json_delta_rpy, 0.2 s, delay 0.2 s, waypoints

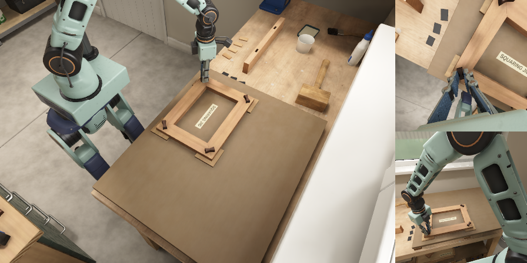R 339 345 87, 0 0 -100, 71 -71 0, 15. Base. Camera 754 -329 864, -31 46 -83, 83 55 0

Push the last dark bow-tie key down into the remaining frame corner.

{"arm": {"position": {"x": 0.4, "y": 0.4, "z": 4.1}, "rotation": {"roll": 0.0, "pitch": 0.2, "yaw": 0.2}, "grip": 0.18}, "base": {"forward": 0.0, "left": -0.2, "turn_left": 0.0}}
